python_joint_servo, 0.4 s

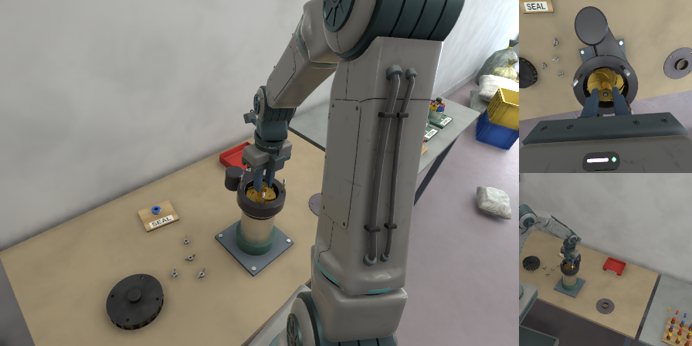R joints 42 18 6 121 -3 41 -23, 387 -248 1015, 0 0 -100, -20 -98 0, 24. Torso joints 579. Base. Camera 65 210 1529, 45 -61 -65, -75 -66 10
arm.servo_j([0.733, 0.315, 0.097, 2.118, -0.045, 0.711, -0.402])
arm.gripper.move(0.024)
torso.move(0.579)
base.move(0.000, 0.000, 0.000)

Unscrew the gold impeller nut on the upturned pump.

arm.servo_j([0.909, 0.320, 0.297, 2.113, -0.129, 0.730, -1.331])
arm.gripper.move(0.000)
